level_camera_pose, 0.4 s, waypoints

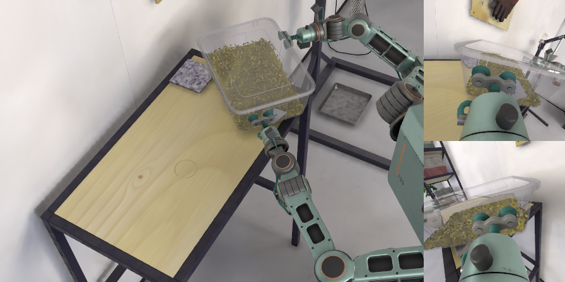R 143 1331 1528, -95 -4 -32, -32 0 95, 40. L 53 1327 1194, -32 -11 94, 95 0 32, 40. Camera 1459, -5 77 64, 100 7 0
R536833632405496468468500595040 L513832549468489594595500532040

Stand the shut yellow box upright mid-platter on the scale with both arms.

R548830636406495467467500594040 L517830537468489594595500532040
